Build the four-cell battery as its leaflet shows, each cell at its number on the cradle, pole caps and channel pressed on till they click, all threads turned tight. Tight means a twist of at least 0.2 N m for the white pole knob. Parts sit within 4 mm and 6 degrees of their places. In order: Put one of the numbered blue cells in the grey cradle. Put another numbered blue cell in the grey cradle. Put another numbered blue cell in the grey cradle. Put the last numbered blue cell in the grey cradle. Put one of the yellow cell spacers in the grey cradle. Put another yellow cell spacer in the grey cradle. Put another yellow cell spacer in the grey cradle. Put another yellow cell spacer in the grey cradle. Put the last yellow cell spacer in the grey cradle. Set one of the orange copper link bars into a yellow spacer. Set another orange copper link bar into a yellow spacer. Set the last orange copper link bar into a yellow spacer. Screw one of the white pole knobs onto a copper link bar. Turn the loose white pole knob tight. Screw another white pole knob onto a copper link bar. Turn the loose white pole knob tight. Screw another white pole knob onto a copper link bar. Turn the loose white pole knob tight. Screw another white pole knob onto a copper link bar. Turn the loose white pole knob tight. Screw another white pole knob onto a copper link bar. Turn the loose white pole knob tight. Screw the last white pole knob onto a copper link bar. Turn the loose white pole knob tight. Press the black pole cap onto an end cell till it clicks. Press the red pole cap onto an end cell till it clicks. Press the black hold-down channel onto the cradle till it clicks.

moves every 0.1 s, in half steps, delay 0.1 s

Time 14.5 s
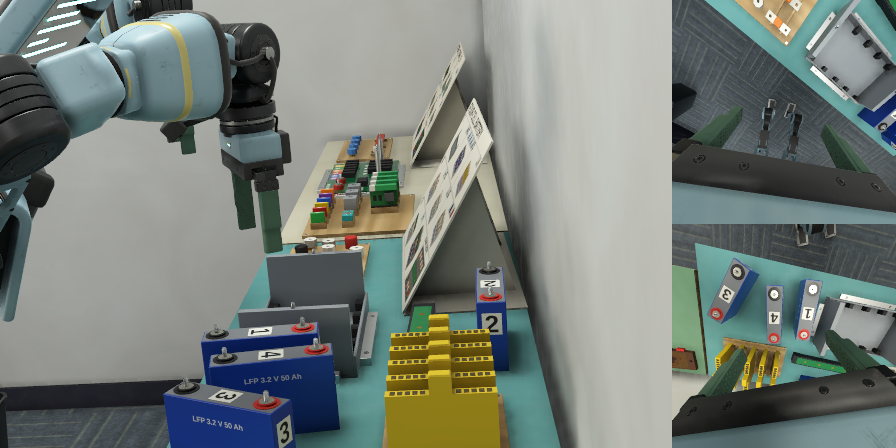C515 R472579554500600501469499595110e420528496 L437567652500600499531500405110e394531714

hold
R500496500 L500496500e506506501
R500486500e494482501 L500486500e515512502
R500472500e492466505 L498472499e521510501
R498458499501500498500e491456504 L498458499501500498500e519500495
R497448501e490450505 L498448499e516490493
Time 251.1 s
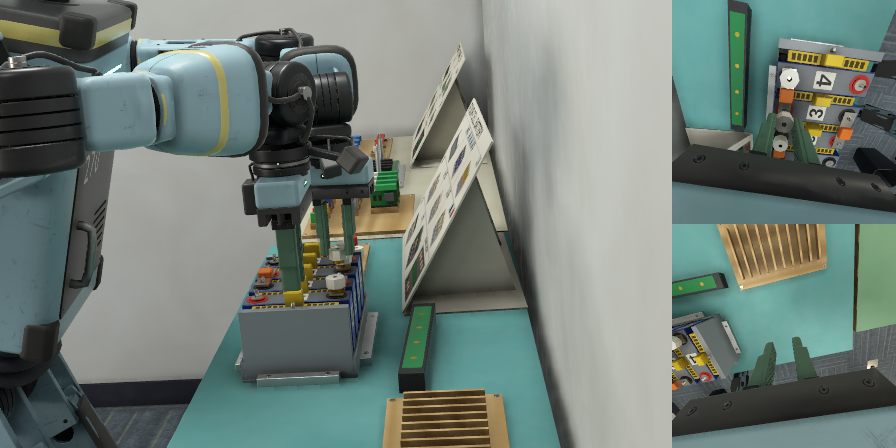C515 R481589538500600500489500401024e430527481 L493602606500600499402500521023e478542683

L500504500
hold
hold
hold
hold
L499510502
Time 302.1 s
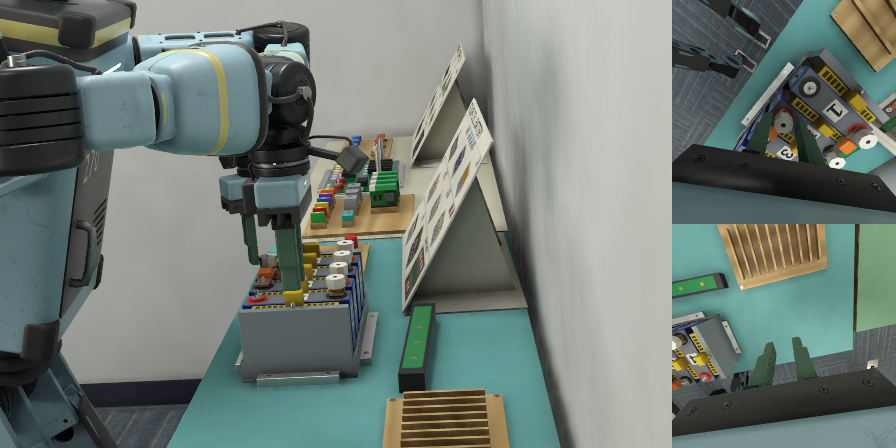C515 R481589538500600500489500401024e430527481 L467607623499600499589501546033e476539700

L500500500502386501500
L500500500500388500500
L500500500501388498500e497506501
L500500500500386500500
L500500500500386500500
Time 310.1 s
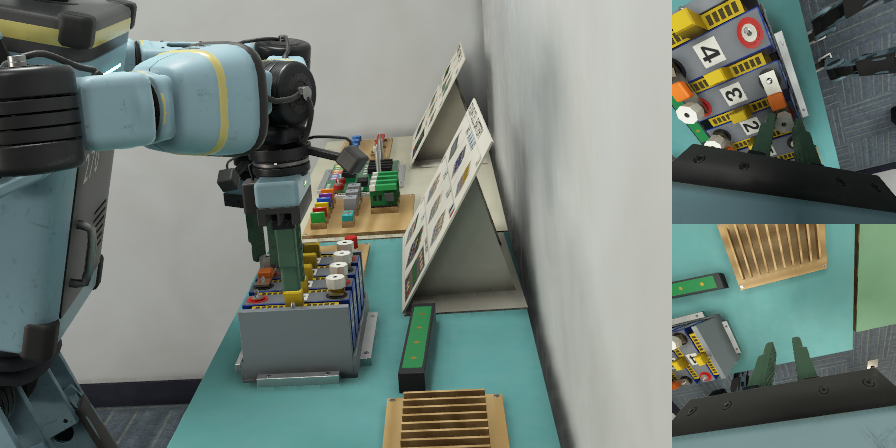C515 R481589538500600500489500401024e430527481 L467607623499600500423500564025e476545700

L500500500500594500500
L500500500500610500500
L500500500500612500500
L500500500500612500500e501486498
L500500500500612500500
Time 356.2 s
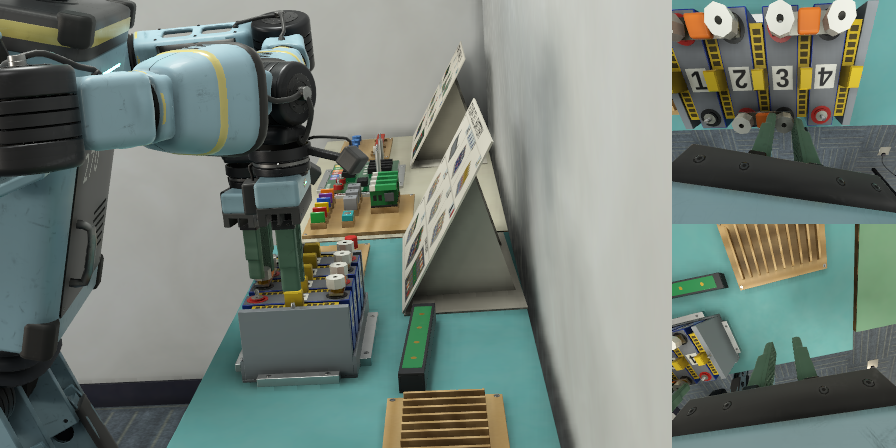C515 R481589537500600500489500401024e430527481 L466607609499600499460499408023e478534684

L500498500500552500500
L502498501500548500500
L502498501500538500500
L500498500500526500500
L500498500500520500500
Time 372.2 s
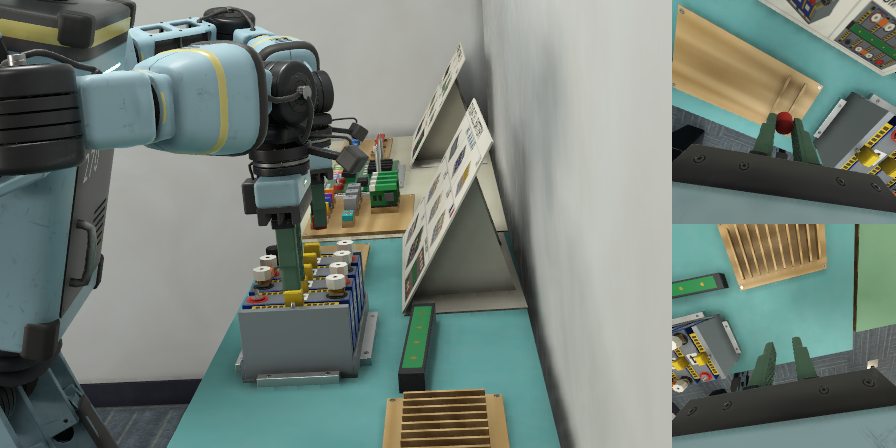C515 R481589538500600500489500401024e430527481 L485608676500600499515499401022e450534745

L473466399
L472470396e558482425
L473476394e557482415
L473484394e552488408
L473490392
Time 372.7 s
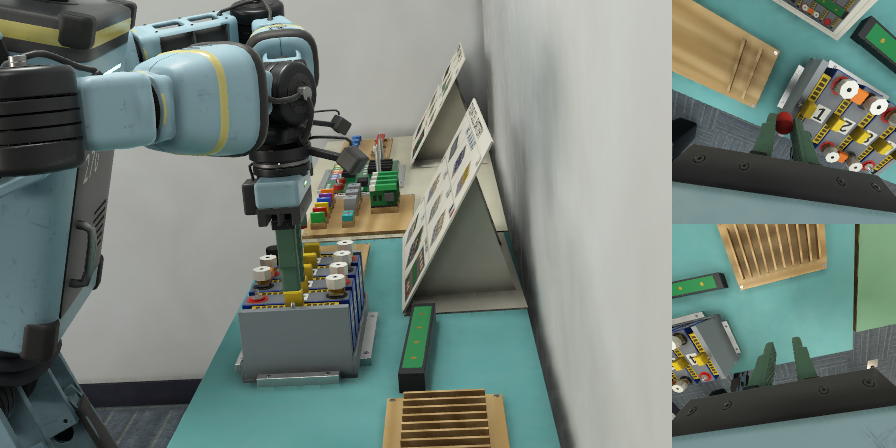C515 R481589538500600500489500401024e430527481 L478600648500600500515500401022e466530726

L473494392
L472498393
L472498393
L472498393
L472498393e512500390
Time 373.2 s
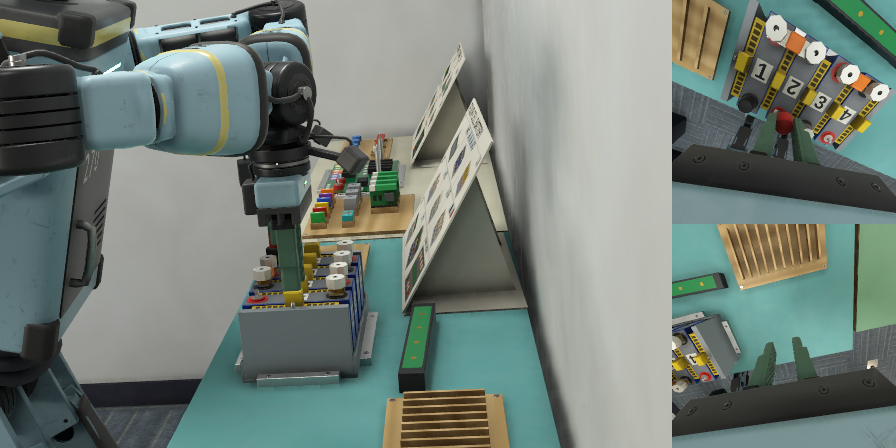C515 R481589538500600500489500401024e430527481 L470599619499600500515500401022e477530698

L473500394e503498392
L478506414
L484514438
L492518467
L498518487
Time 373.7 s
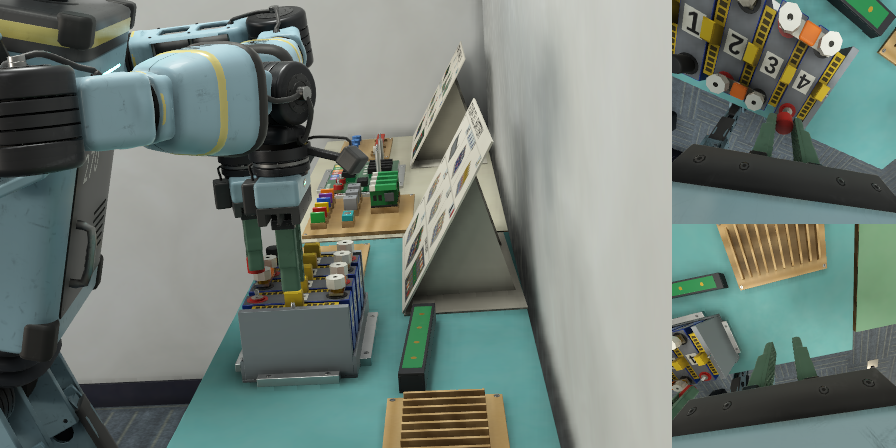C515 R481589537500600500489500401024e430527481 L465601596499600499515500401022e478532673

L499514497
L500508500
L500504500
hold
L500502500
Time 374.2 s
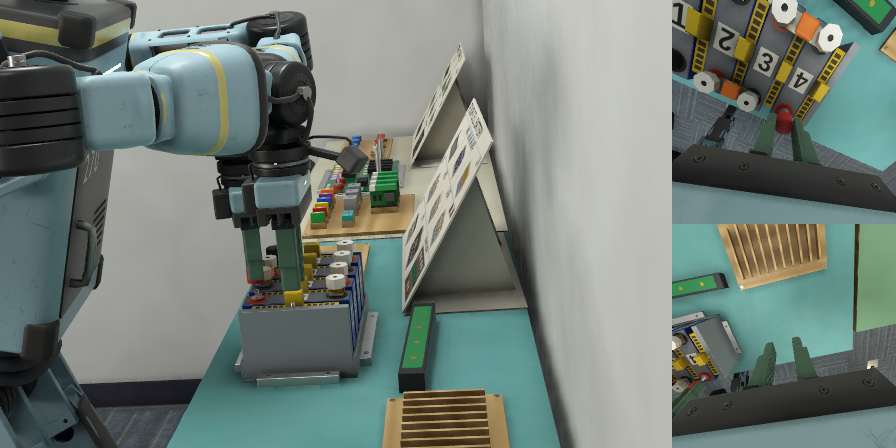C515 R481589538500600500489500401024e430527481 L464603595499600499515499401022e477534671

hold
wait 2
L499512502500502500500
L499522502
L499522502501502498500
L500516500
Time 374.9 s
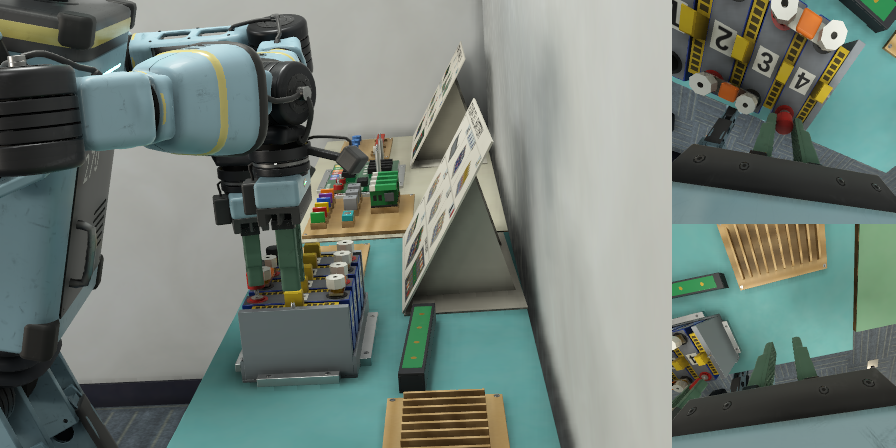C515 R481589538500600500489500401024e430527481 L464606596499600499514499401022e477535671

L500516500
L500516500
L500516500
L500520500
L502522501
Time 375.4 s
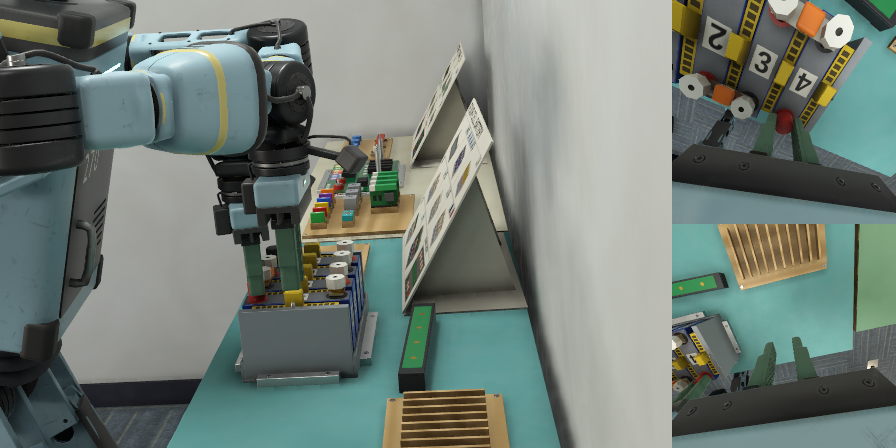C515 R481589538500600500489500401024e430527481 L464609596500600499513499401022e477536670

hold
hold
L502512501
L502506501502500501514
L502504501
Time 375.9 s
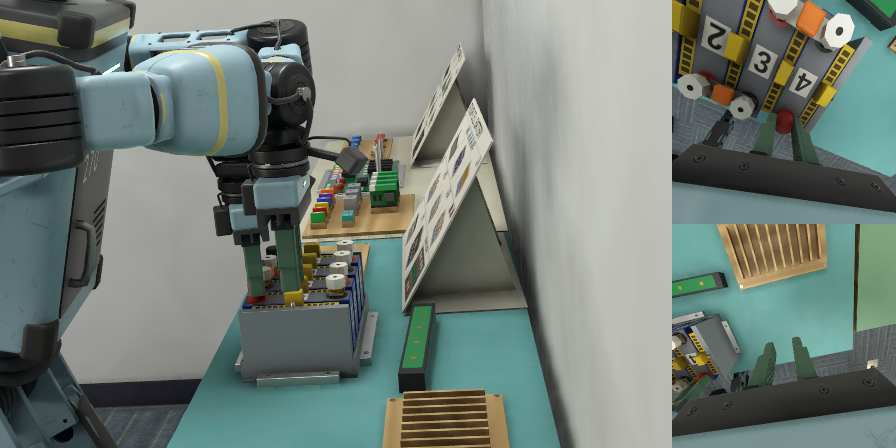C515 R481590538500600500489500401024e430527481 L464609595500600499513499401022e477537670

hold
hold
L497494501
L499474502
L502452508
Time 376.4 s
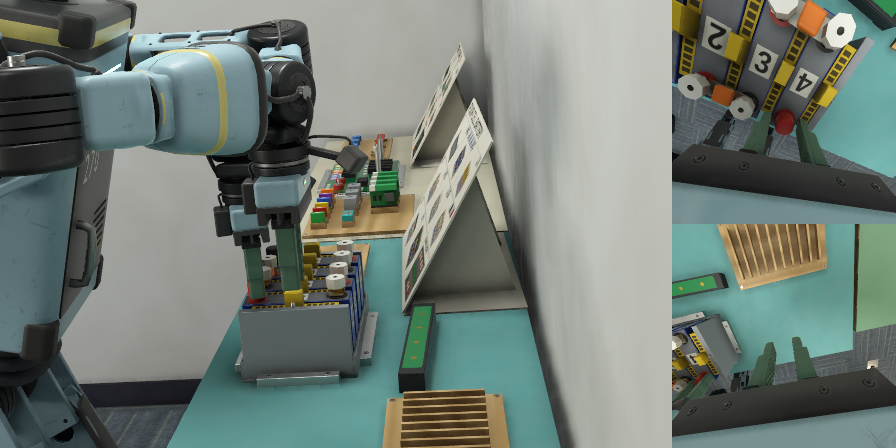C515 R481589538500600500489500401024e430527481 L464609596500600500513500401036e477537670

L506440536
L510442567
L514462591
L514484603
L515492605
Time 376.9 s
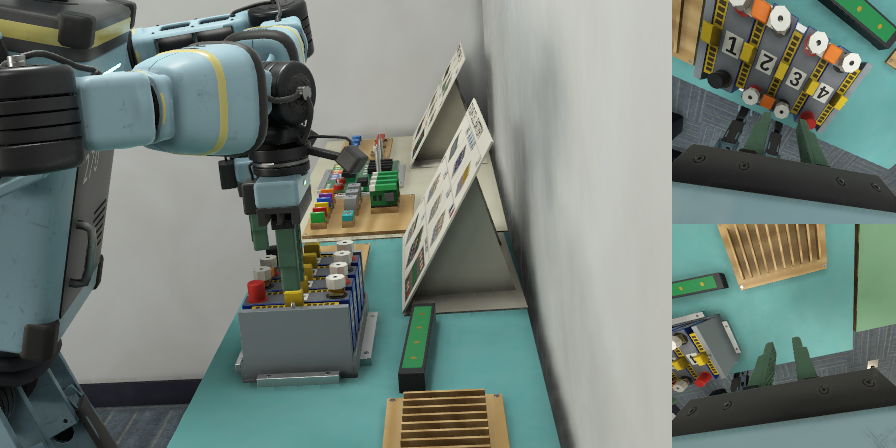C515 R481589538500600500489500401024e430527481 L467596611500600500513500401036e478529684

L516492608e480488610
L516494608e471488609
L514494607e463492609
L515494605e456498609
L515492605e449498602
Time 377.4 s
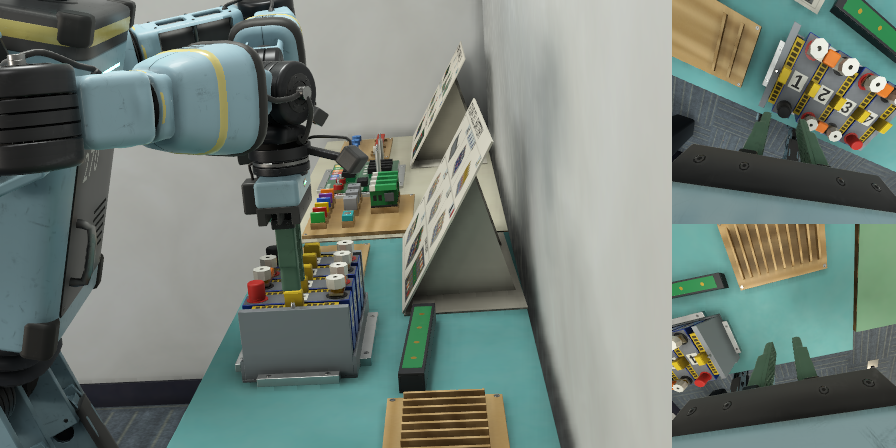C515 R481589538500600500489500401024e430527481 L471594640500600499513499401036e471527714

L515492605e440498602
L516492608e432502595
L517494607e427504589
L516492604e423504579
L515492605e421506571
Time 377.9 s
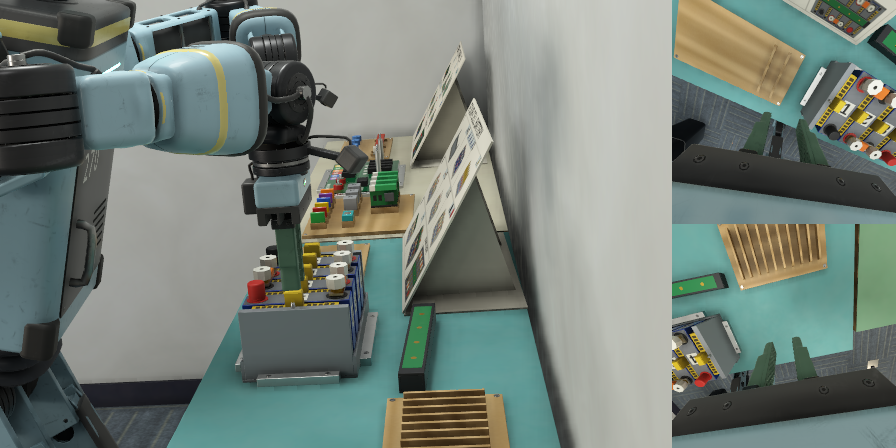C515 R481589538500600500489500401024e430527481 L475592669500600499513499401036e454527741

L516494608e418508565
L515494605
R501498503500502500500 L515492601
R508496514500510500500 L512494583
R520494529500522500500 L510496560
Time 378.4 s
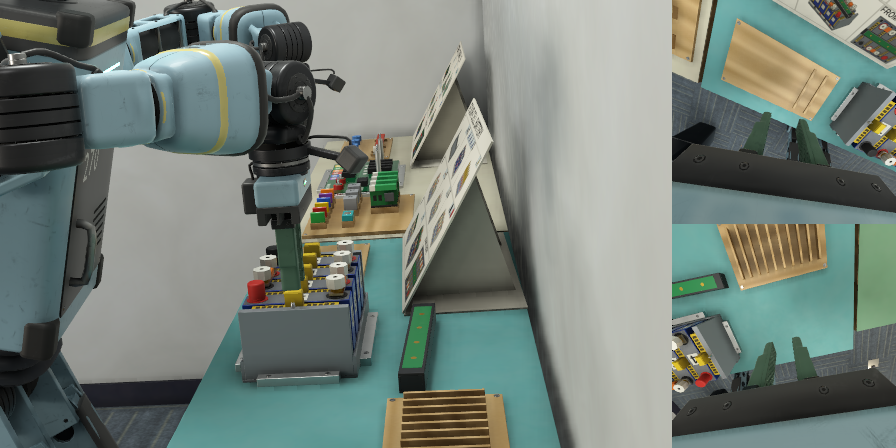C515 R481589538500600500487500401024e430527481 L479590697500600500513500401036e432529757

R535514550500540500500 L504498531
R547538569500556500500 L503500511
R551552581500562500500
R553552582501562498524e588506571
R551550581499562497500e580508573
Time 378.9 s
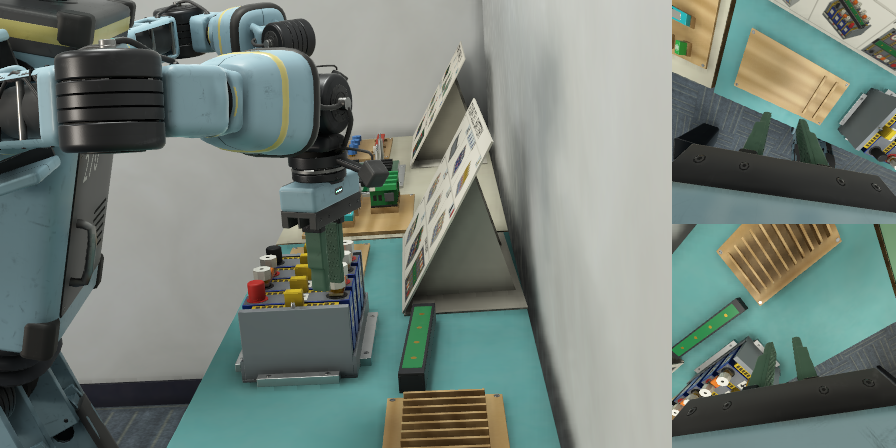C515 R492597555499600500446499416024e447526492 L480589703500600500513500401036e427531760

R551550581501564498500e573516576
R551552581501564498500
R551554581501562498500 L501502498499500502500
R553552582501562498500
R551550581501562498500 L500500500
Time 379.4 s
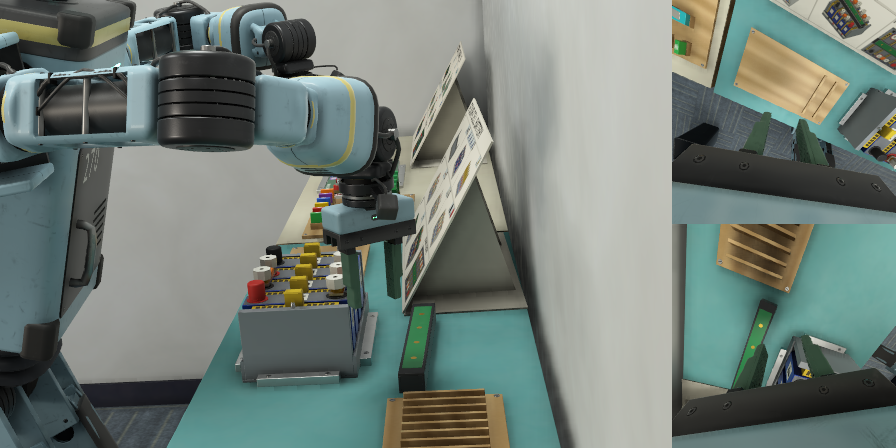C515 R506611577499600500409499459048e466531513 L480590703500600500513500401036e427531759

R550552580501564498500e542532589
R548550574501560498500e533532588
R539542559501546498500e521532572
R529534541501532498500e512528550
R513528520501518498500e507520528
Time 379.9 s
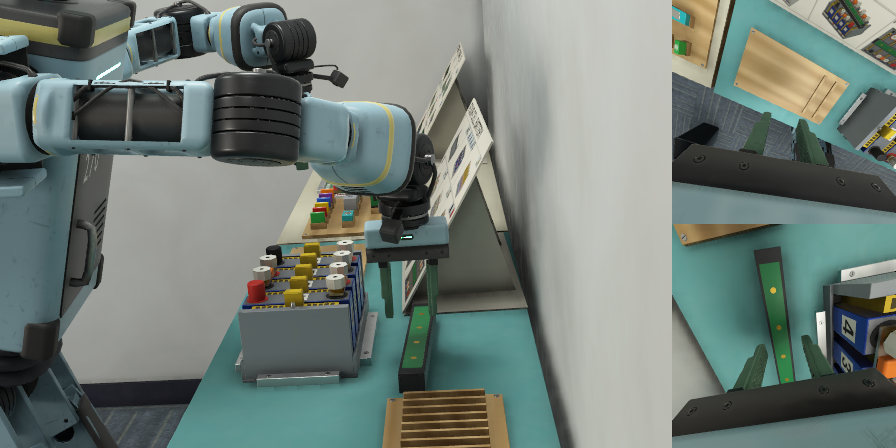C515 R518624596499600501400499509048e476540536 L480589703500600500513500401036e427531759

R505520508
R503510499500502500500
R501508498
hold
R500502500
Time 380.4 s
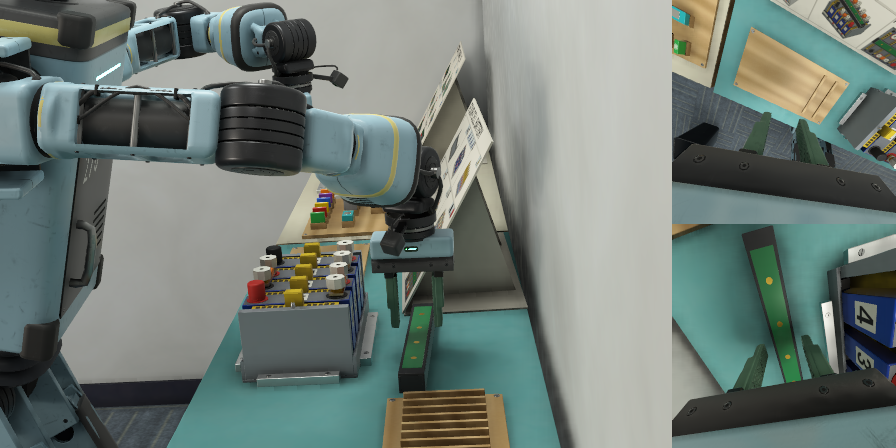C515 R519628597499600501401499515048e476544540 L480589703500600500513500401036e427531759

hold
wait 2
R502520501501502498500
R502540501
R500542500
R500526500 L500500500
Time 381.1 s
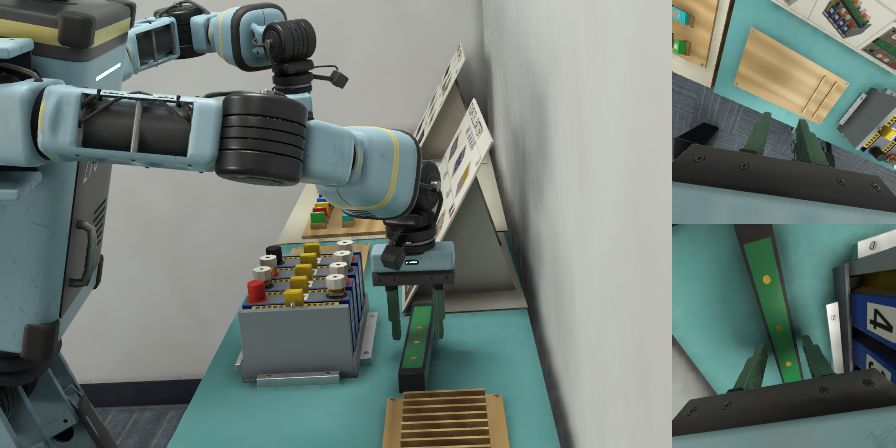C515 R519634597499600502401499516048e476547541 L480590703500600500513500401036e427531759

R499514502
R500506500
R500502500
R500502500
R500502500500502500475
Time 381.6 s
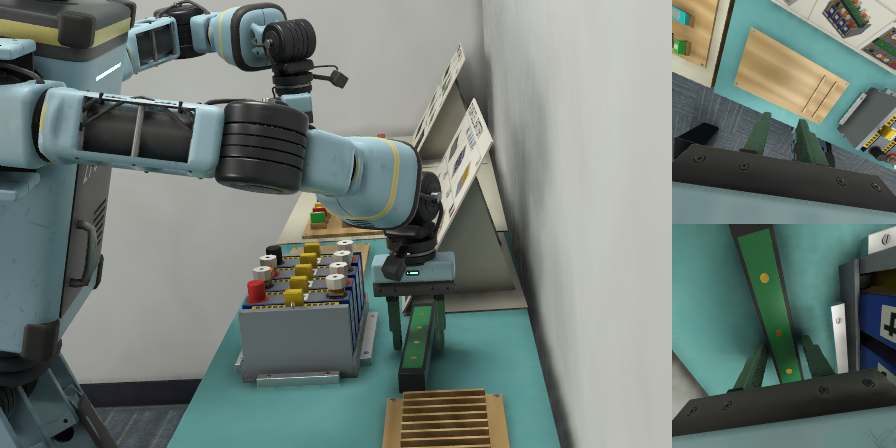C515 R519636597500600502401499516048e476549541 L480589703500600500513500401036e427531759

hold
hold
hold
R500496500
R500476500
R497448501e503464488
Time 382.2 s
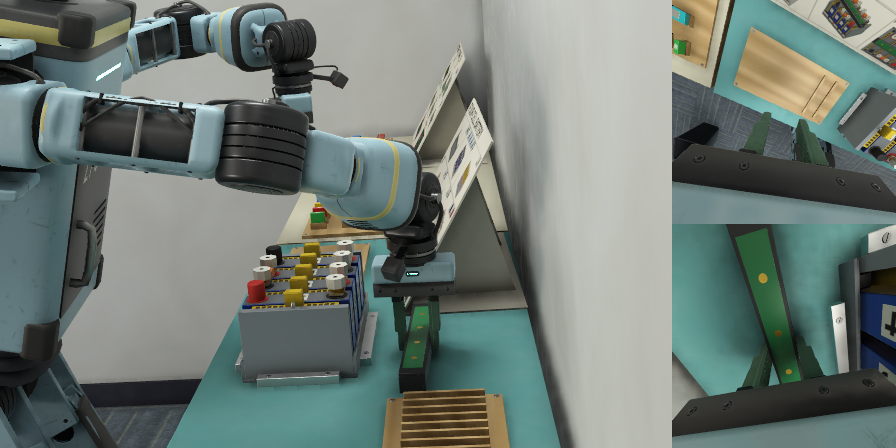C515 R519637597500600502401499517033e476549541 L480590703500600500513500401036e427531759

R490422505e502446482
R480406509500498500500e499442478
R468398513e496440479
R459402517e494442482
R448412524499498502500e494446487
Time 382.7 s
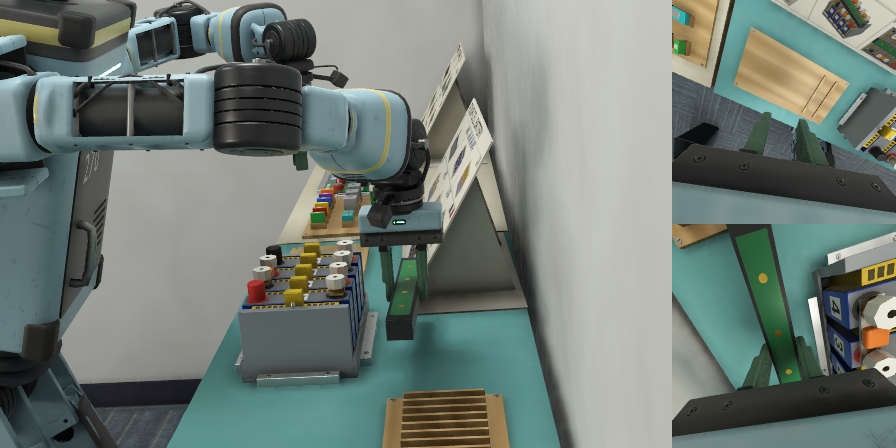C515 R515616599500600502401500516033e476536537 L480589703500600500513500401036e427531759

R436426528499496502500e495454492
R421446536e497464501
R411466542500496500500e499472509
R407486544e503484518
R411496542501496503500e504490524
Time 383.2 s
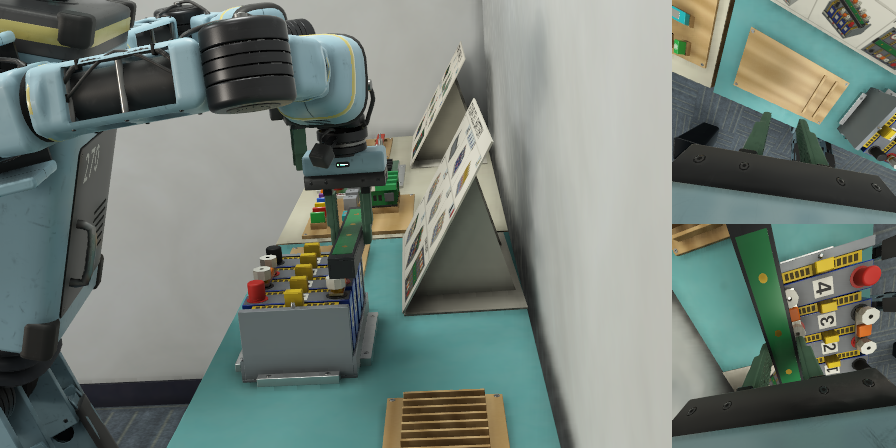C515 R496598608500600502401500513033e475525535 L480589703500600500513500401036e427531759

R431508532
R454516521
R477520511500498500500
R492516505
R497512501
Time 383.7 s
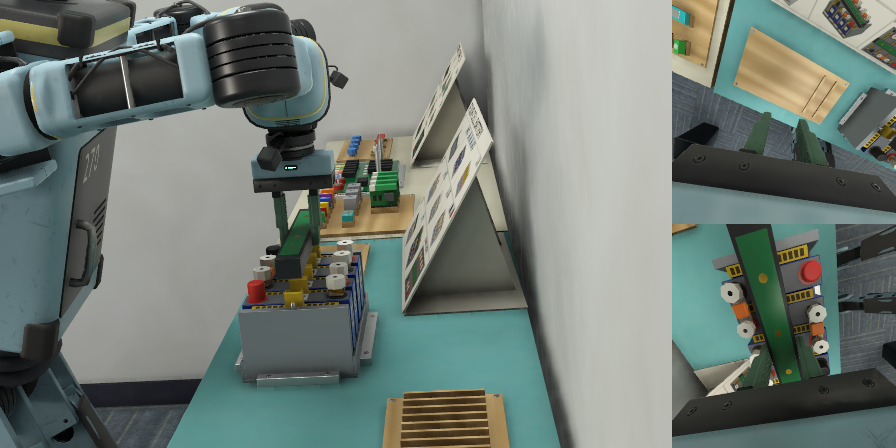C515 R480600615499600502401498511033e476525540 L480590703500600500513500401036e427531759

R500508500
hold
R500502500
hold
hold
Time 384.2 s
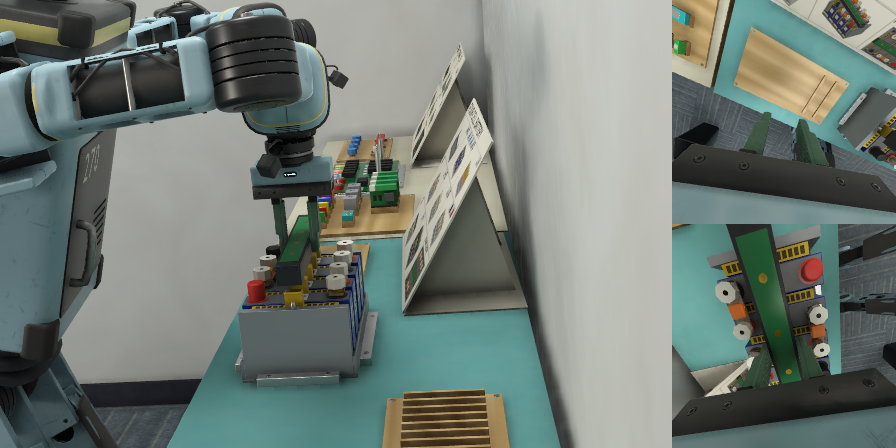C515 R480602615499600502401499511033e476526541 L480589703500600500513500401036e427531759

hold
R502512501
R502526501
R502530501
R502526501500502500500
R502522501
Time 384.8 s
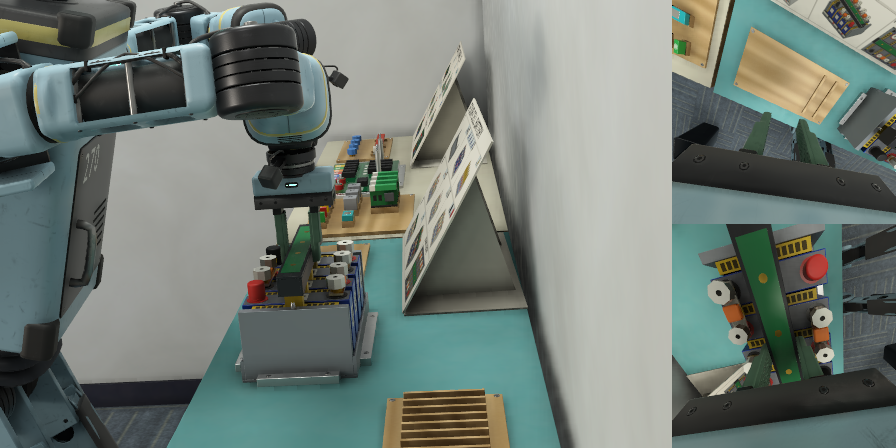C515 R480607616499600502401499511033e477528541 L480590703500600500513500401036e427531759

R500520500
R500516500
R500516500
R500522500
R500526500e501508506
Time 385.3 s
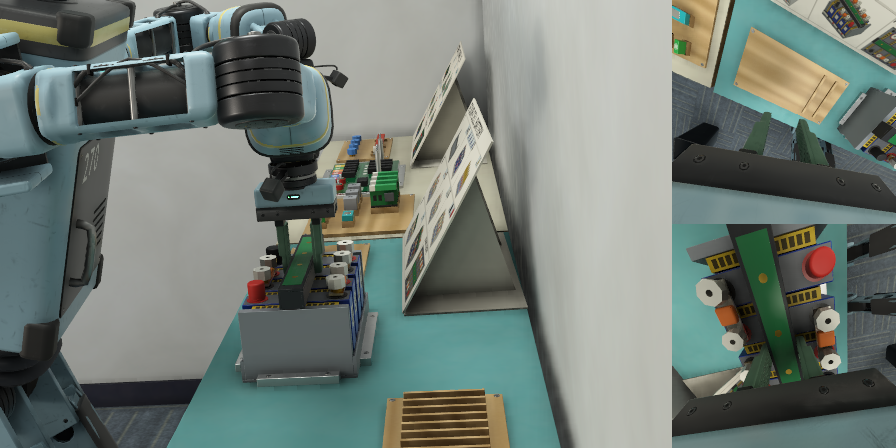C515 R480610616499600502401499512033e477531542 L480589703500600500513500401036e427531759

R500528500
R500526500
hold
hold
R500516500
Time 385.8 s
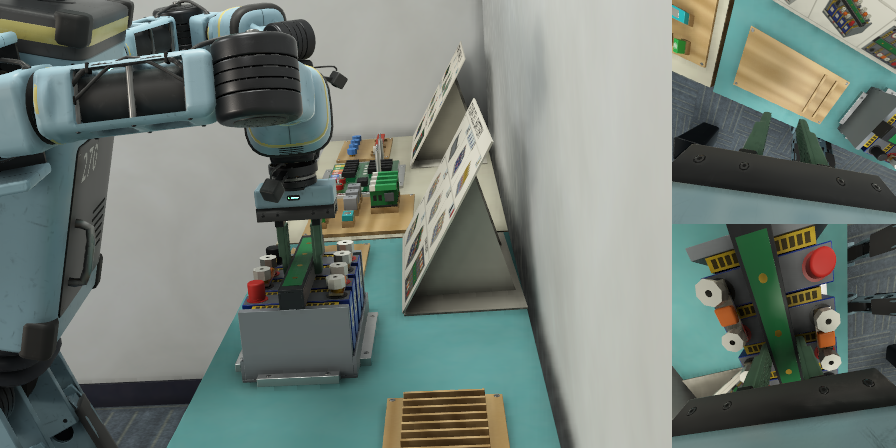C515 R480611616499600502401499512033e477530542 L479590703500600500513500401036e427531759

R500508500500500500510
R500506500500500500508
hold
hold
R500494500
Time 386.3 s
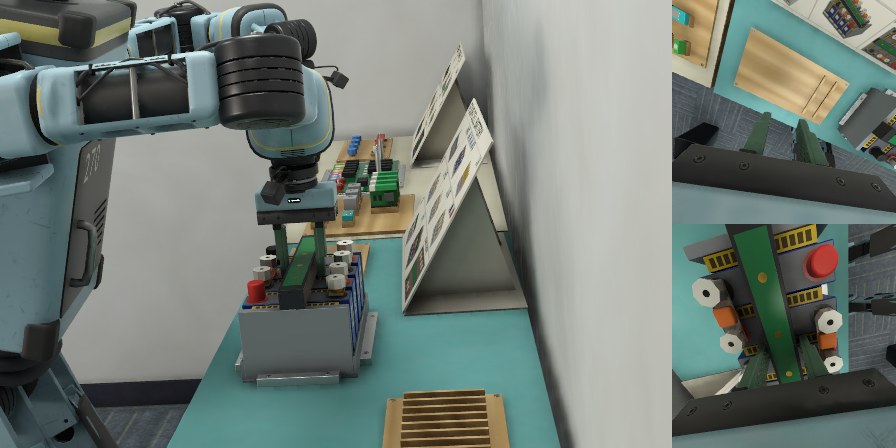C515 R480612616499600502401498512041e477531542 L480590703500600500513500401036e427531760

R500476500
R500456496
R500438474
R499434448
R499450422e473464422
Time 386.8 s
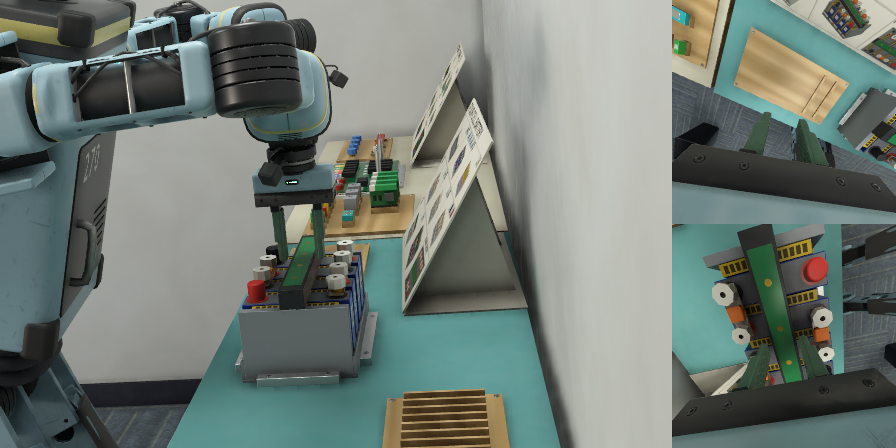C515 R480603614499600502401499511041e476526539 L480589703500600500513500401036e427531759

R500474404e465476412
R502488398497500501500
R500490397
R500490397
R500490397
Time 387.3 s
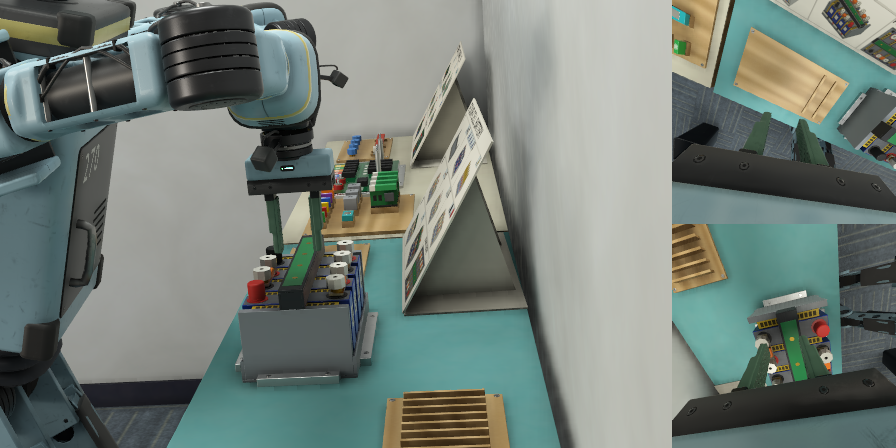C515 R481595589499600501401499511041e466521515 L480589703500600500513500401036e427531759

R499490398e434500420
R499490398e430500426
R501490400
R502490398
R500490397497500501500
